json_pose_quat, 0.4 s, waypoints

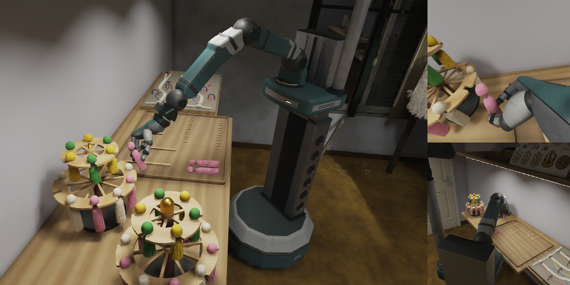R 826 106 108, 42 63 -65, 61 -73 -31, 9, tips 15 30 124, 17 62 125, 7 45 63. Base. Camera 1049 901 658, -47 -72 -51, -85 52 6
{"arm": {"position": [0.826, 0.106, 0.108], "rotation": [0.270, -0.874, -0.249, -0.318], "gripper": 0.009, "thumb": [0.015, 0.030, 0.124], "index": [0.017, 0.062, 0.125], "middle": [0.007, 0.045, 0.063]}, "base": [0.000, 0.000, 0.000]}

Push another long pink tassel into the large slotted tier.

{"arm": {"position": [0.872, 0.115, 0.090], "rotation": [0.215, -0.826, -0.330, -0.402], "gripper": 0.000, "thumb": [0.017, 0.051, 0.117], "index": [0.019, 0.041, 0.117], "middle": [0.006, 0.045, 0.064]}}
